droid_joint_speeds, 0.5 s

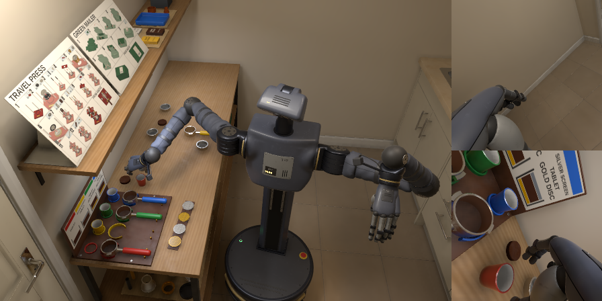R joints 91 135 -116 112 30 -69 60, 72 -711 95, -44 -16 -88, 33 -94 0, 62, tips 15 8 124, 24 85 125, 7 85 125, -10 40 66, -22 39 60. L joints 111 73 -59 112 92 -106 38, 420 351 485, 0 0 -100, -100 0 0, 96, tips 15 12 123, 21 -106 124, 4 -106 125, -13 -107 122, -28 -104 102. Torso joints 692. Base. Camera 1251 115 1440, -72 -22 -66, -28 96 -1

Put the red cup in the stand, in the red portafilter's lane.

[0.10, -0.08, -0.28, -0.12, -0.16, 0.11, 0.17, 0.36, 0.000, 0.000, 0.000, 0.000, 0.000, 0.000, 0.000, 0.000, 0.000, 0.000, 0.000, 0.000, 0.000, 0.000, 0.000, 0.00, 0.00, 0.00, 0.00, 0.00, 0.00, 0.00, 0.00, 0.000, 0.000, 0.000, 0.000, 0.000, 0.000, 0.000, 0.000, 0.000, 0.000, 0.000, 0.000, 0.000, 0.000, 0.000, 0.000, 0.000, 0.000, 0.000]
